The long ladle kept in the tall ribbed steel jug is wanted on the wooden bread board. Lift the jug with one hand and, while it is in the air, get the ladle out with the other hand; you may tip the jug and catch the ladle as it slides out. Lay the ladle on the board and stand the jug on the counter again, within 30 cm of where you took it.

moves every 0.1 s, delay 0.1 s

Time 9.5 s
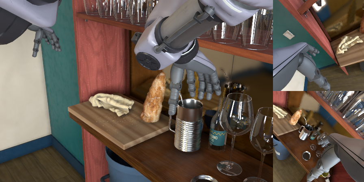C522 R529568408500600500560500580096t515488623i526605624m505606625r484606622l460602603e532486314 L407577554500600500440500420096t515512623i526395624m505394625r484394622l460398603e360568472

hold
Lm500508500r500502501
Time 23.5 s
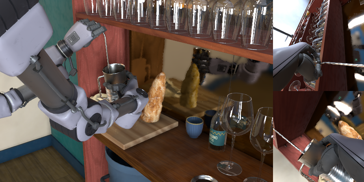C522 R480596519435496576575478562081t516500625i525597627m505596625r485596622l462593607e468573398 L470545517566480572452563561000t515463608i521449610m505455563r488458556l472461551e387587433

R500501490502497495500i500486502l497498501 L499462486500509504500
R502501492502498495500i500486502l497498501 L500468489500507504500
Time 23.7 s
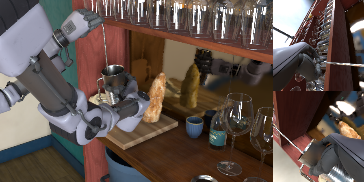C522 R480596517433497575573474564081t516500625i525597627m505596625r485596622l462593607e468575397 L470537513571482568454561564000t515463608i521449610m505455563r488458556l472461551e385587435

R502499495502498497500i500486502l497498501 L501474492500506503500
R502499497501498498500t501532499i500486502l497498500 L501480493499505502500
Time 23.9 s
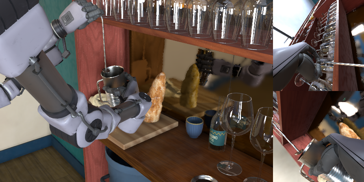C522 R481597515432498574571471564081t516500625i525597627m505596625r485596622l462593608e468575395 L471531511575485565455560566000t515463608i521449610m505455563r488458556l472461551e384586439

R501499498i500486502l497497501 L500485495499503502500
R501499498501499499500i500486502l497498500 L500491497500502501500
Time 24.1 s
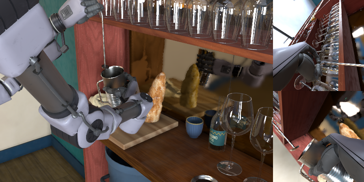C522 R481597515431498573570470565081t516500625i525597627m505596625r485595622l462593608e469575395 L471527509577486562456560567000t515463608i521449610m505455563r488458556l472461551e383585441

Ri500487502l497500500
Rt501533498i500487502l497500500
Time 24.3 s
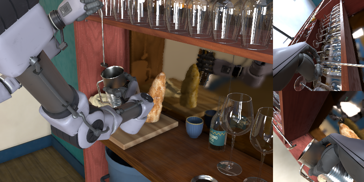C522 R481597514431498572569469565081t516500625i525596627m505596625r485595622l462592608e469576395 L471526509578487562457560567000t515463608i521449610m505455563r488458556l472461551e383585443

Ri500487502l497500500
Ri500487502l497497501
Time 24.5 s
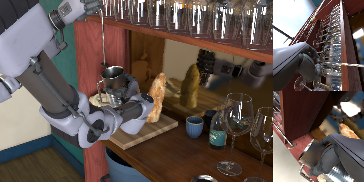C522 R481597514431498572569469565081t515500625i525597627m505596625r485595622l462593608e469575395 L471526509578487561457560568000t515463608i521449610m505455563r488458556l472461551e383585443

R504501499499501501500i500487502l497497501 L501501501
R509505495498501503500i500487502l497497501 L502505501
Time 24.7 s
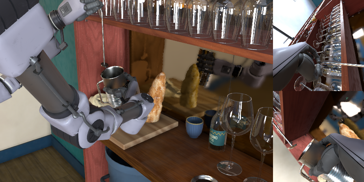C522 R481597514431498572569469565081t515500625i525597627m505596625r485595622l462593608e469575395 L471526509578487561457560568000t515463608i521449610m505455563r488458556l472461551e383585443

R517510489496501506500i500487502l497497501 L504511502500501500500
R525513484495501508500i500487502l497497501 L507519502
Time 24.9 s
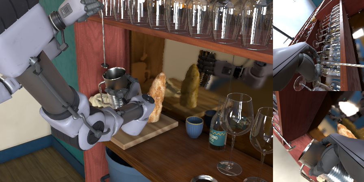C522 R483598513432498573570473565081t515500625i525597627m505596625r485595622l462593608e470576394 L471527509578486561457560568000t515463608i521449610m505455563r488458556l472461551e383585442

R532512479495501508500i500487502l497498501 L509528502499501500500t501495498i499506495r500499500l500499500
R537509474496501507500i500487502l497498500 L511538501498501500500
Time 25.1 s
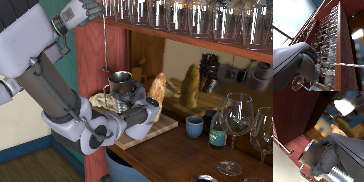C522 R489601509432497573572480566081t515500625i525597627m505596625r485595622l462593608e471577392 L473531510578486561458560568000t515463608i521449610m505455563r488458556l472461551e384585441

R540506470497502505500i500487502l497498500 L511545499498502500500
R540503469497502504500i501487502l497499500 L511548497497501500500
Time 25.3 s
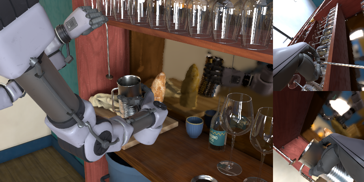C522 R497603503433495574574485566081t515500625i525597627m505596625r485595622l462592608e474579388 L475540510579487560458561567000t515463608i521449609m505455563r488457556l472460551e385586439

R538501470498502503500i501487502l496500500 L510549496497501500500
R536501470498502503500i501487502l496500500 L510550495496501501500
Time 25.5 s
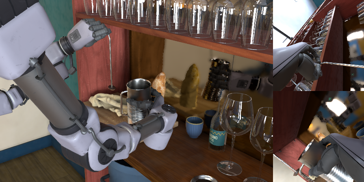C522 R505603497434495575575488565081t515500625i525597627m505596625r485595622l462592608e477581382 L477550509579488560459562567000t515463608i521449609m505455563r488457556l472460551e386586436

R534503470497503502500i501487502l496499500 L510550495496501500500
R532504471496503502500t503533499i501487502l497497501 L510549496495500500500
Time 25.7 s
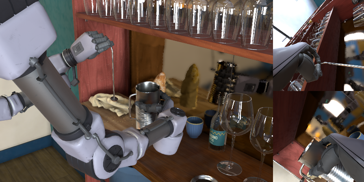C522 R513604491436496576576491564081t515500625i525597627m505596625r485595622l462594607e480582377 L479561508580490559460564565000t515463608i521449609m505455563r488457556l472460551e387587433

R529506473496503502500i501487502l496498500 L508549499493499499500
R526508475496503502500i501487502l496499500 L506547503490499497500
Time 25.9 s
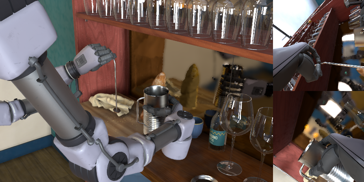C522 R519605485437497578578494563081t515500625i525597627m505596625r485595622l462593608e483583372 L481571507580492559460567563000t515462608i521449609m505455563r488457556l472460551e389587431

R521508479496502502500i501487502l496497501 L500543510487497496500
R515507485497501502500i501487502l496499500 L493532518484496495500
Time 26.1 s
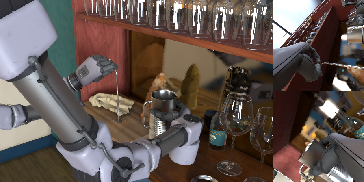C522 R525607480439499579579497561081t515500625i525597627m505596625r485595622l462592608e485583368 L482581508579494561462572557000t515462608i521449609m505455563r488457556l472460551e391587430

R509505492498501501500t502533498i501487502l496499500 L488524524483495493500
R503502497i501487502l496499500 L486518526483494493500
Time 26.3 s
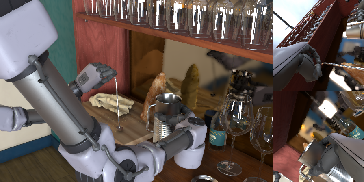C522 R527608477439500580580499561081t515500625i525597627m505596625r485595622l462592608e487583366 L480588512577498563464581547000t515462608i521449609m505455563r488457556l472460551e392586432

Ri501487502l496500500 L486517526482494494500
Ri501487502l496500500 L486518525482494494500
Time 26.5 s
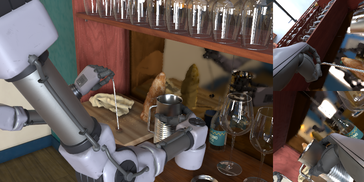C522 R528609477440500580580499560081t516500625i525597627m505596625r485595622l462592608e487583365 L477591518575501567467587536000t514462607i521449609m505455563r488457556l472460551e392585433

Ri501487502l496499500 L487520524482493495500
Ri501487502l496497501 L488518522482493496500
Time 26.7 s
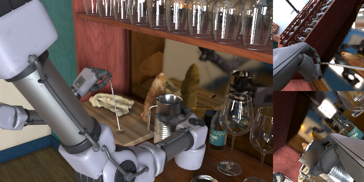C522 R528609476440500580580499560081t515500625i525597627m505596625r485595622l462593607e487583365 L474595523572507569470593523000t514462607i521449609m505455563r488457556l472460551e392585435

Ri501487502l496498500 L489517522482493497500
Ri501487502l496499500 L490518522481493498500
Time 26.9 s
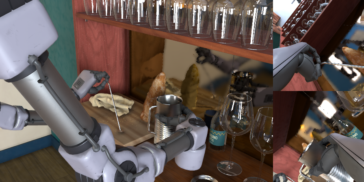C522 R528609476440500580580499560081t515500625i525597627m505596625r485595622l462593608e487584365 L471599528569514571471595509000t514462607i521449609m505455563r488457556l472460551e393585436

Ri501487502l496497501 L492519520481494499500
Ri501487502l496499500 L495520519481495500500
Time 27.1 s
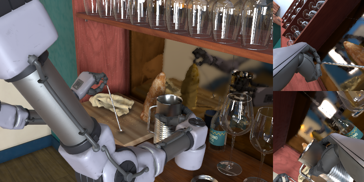C522 R528609476440500580580499560081t515500625i525597627m505596625r485595622l462593608e487584365 L469603533566523571473596494000t514462607i521449609m505455563r488457556l472460551e393584436

Ri501487502m500489500l496499500 L497520518481496502500
Ri501487502l496499500 L499521517481496503500
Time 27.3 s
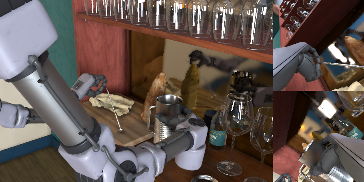C522 R528609476440500580580499560081t515500625i525597627m505596625r485595622l462593608e487584365 L468607535565530570474595484000t514462607i521449609m505455563r488457556l472460551e393584437

Ri501487502l496499500 L501522515482496505500
Ri501487502l496499500 L503522514482497506500
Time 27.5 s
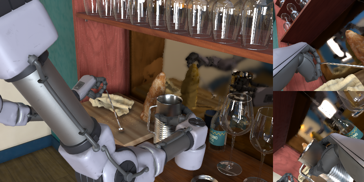C522 R528609476440500580580499560081t515500625i525597627m505596626r485595622l462593608e487584365 L467613540562543566472590468000t514462607i521449609m505455563r488457556l472460551e393584438

Ri501487502l496499500 L504521514481498507500t503496499i500507495
Rt501533499i501487502l496499500 L503521512482499507500
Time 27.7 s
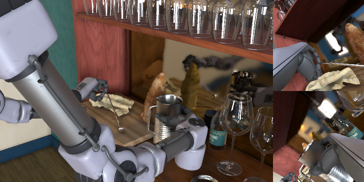C522 R528609476440500580580499560081t516500625i525597627m505596626r485595622l462592608e487584365 L468618542558554561469584455000t515462607i521449609m505455563r488457556l472460551e394583439

Ri501487502l496499500 L502521510483499508500
Ri501487502l496499500 L502522509483498509500
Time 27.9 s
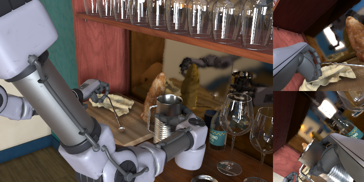C522 R528609476440500580580499560081t515500625i525597627m505596626r485595622l462592608e487584365 L469623544555564553465576445000t515462608i521449609m505455563r488457556l472460551e395581442

Ri501487502l496500500 L501520508483498510500
Rt501533498i501487501l495500500 L500520506483499511500
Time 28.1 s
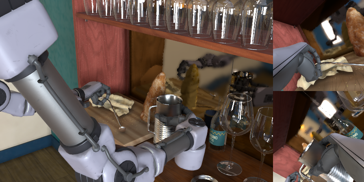C522 R528609476440500580580499560082t515500625i525597627m505596626r485595622l462592608e487584365 L469628546550573546462566436000t515462608i521449609m505455563r488457556l472460551e397580444

Ri501487501l495499500 L498519503484499512500
Ri501488502l496497501 L495518500485498512500
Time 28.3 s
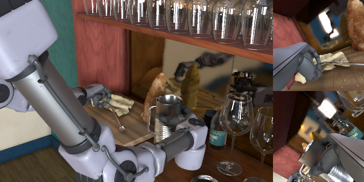C522 R528609476440500580580499560081t514500625i525597627m505596626r485596622l462594607e487584365 L469633546544582537457555428000t515462608i521449609m505455563r488457556l472460551e399578447

Ri501488502l496497500 L492516498486495511500
Rt503532498i501487502l495498500 L490512496488493511500
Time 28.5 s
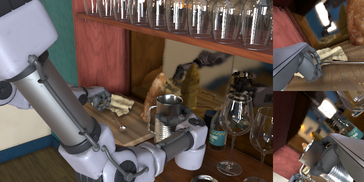C522 R528609476440500580580499560081t514501625i525597627m505597626r485596622l462594607e487584365 L467637546536589528455543422000t515463608i521449609m505455563r488457556l472460551e400576449

Ri501487502l496496501 L490508495492493509500
Ri501487502l495499500 L491505496495493506500
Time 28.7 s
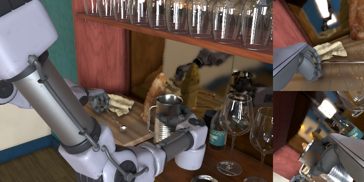C522 R528609476440500580580499560081t515500625i525597627m505596626r485596622l462593608e487584365 L465639545528593522456533416000t515463608i521449609m505455563r488457556l472460551e401576449

Ri501487502l495499500 L492503497498493504500
Ri501487502l495500500 L494501498499495503500
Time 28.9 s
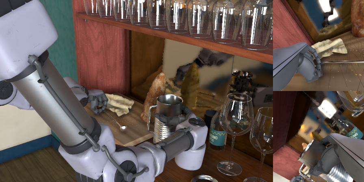C522 R528609476440500580580499560081t516500625i525597627m505596626r485595622l462592608e487584365 L462640544524595521459529413000t516463608i521449609m505455563r488457556l472460551e401576449

Ri501487502l495499500 L497500499500497502500
Ri501487502l495499500 L499500500
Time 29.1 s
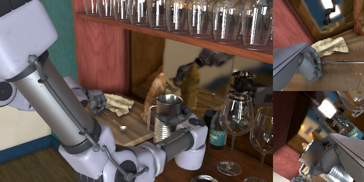C522 R528609476440500580580499560081t516500625i525597627m505596626r485595622l462593608e487583365 L461640544521595521462528412000t516463608i521449609m505455563r488457556l472460551e400577448

Ri501487502l495497500
Ri501487502l495498500
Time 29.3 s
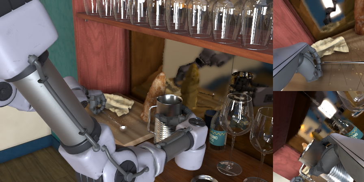C522 R528609476440500580580499560081t515501625i525597627m505596626r485596622l462593607e487584365 L461640544520596521462528412000t516463608i521449609m505455563r488457556l472460551e400577447

Ri501487502l495499500
Ri501487502l495499500 L500500500500500499500t501498499i500504497
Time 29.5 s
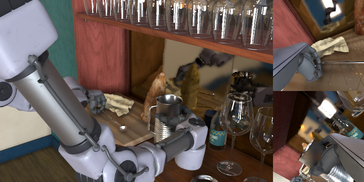C522 R528609476440500580580499560081t515501625i525597627m505596626r485596622l462593607e487584365 L461640544520596522462528412000t516463608i521449609m505455563r488457556l472460551e400577447

Ri501487502l495498501 Lt501500500i500501500
Ri501487502l495498501 Lt500501500i500499500
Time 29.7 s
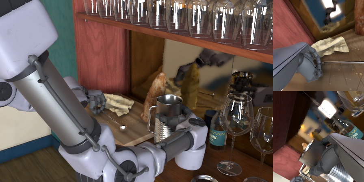C522 R528609476440500580580499560081t515501625i525597627m505597626r485596622l462593607e487584365 L461640544521595521462528412000t516463608i521449609m505455563r488457556l472460551e400577447

Ri501487502l495498501 Lt500501500
Ri501487502l495498500 Lt500502500i500498500
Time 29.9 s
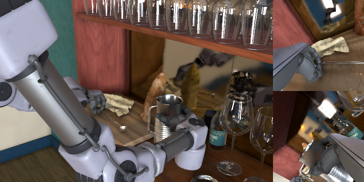C522 R528609476440500580580499560081t515501625i525597627m505597626r485596622l462594607e487584365 L461640544521595521462528412000t516463608i521448610m505455563r488457556l472460551e400577447

Ri501487502l495496501 Li500498500
Ri501487502l495496501 Lt500506500i501495500m500500501
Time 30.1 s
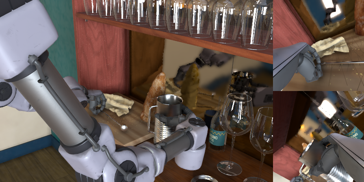C522 R528609476440500580580499560081t515501625i525597627m505596626r485596622l462593608e487584365 L461640544521595521462528412000t516464608i521447610m505455563r488457556l472460551e400577447

Ri501487502l495499500 Lt500511502i501490500m500501505r500502504l500501504
Ri501487502l495500499 Lt500513501i501490500m500502507r500501505l501503505
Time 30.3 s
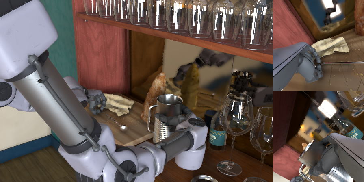C522 R528609476440500580580499560081t516500625i525597627m505596626r485595622l462592608e487584365 L461640544521595521462528412001t516466608i522444610m505455564r488457556l472460551e400577447

Ri501487502l495500499 Lt500512501m500501507r500501505l501502506
Rt501532499i501487502l495499500 Lt499509500m500500506r500501505l500501504
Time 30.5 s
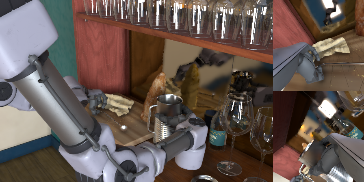C522 R528609477440500580580499560081t516500625i525597627m505596626r485595622l462592608e487583365 L461639544521595522462528412010t516473608i522437610m505457569r488458560l473462555e400577447

Ri501487502l495499500 Lr500501505l500500503
Ri501487502l495499500 Lt500504499r500501504l500500502
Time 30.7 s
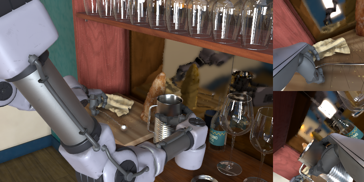C522 R528609477440500580580499560081t516500625i525597627m505596626r485595622l462592608e487583365 L461639544521595521462528412015t516476608i522436610m505457572r489459563l473462558e400577448

Ri501487502l495499500 Lt500503499m500500501
Ri501487502l495499500 Lt500502500
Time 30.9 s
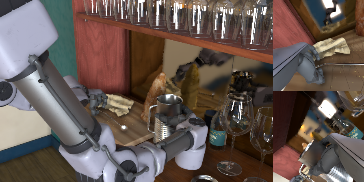C522 R528609477440500580580499560081t516500625i525597627m505596626r485595622l462592608e487583365 L461639544521595521463528412016t516477607i522436610m505457573r489459565l473462559e400577448

Rt501532498i501487501l495500500 Lt499501500
Ri501487501l494500500 Lt499500500
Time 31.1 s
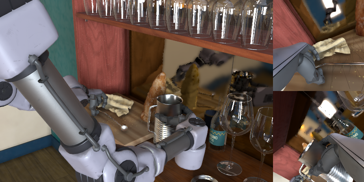C522 R528609477440500580580499560081t515500625i525597627m505596626r485595622l462592608e487584365 L461639544521595521463528412016t516477607i522436610m505457574r489460566l473462559e400577448

Ri502487502l495499500 Lt499499500
Ri502487502l495496501 Lt500499500
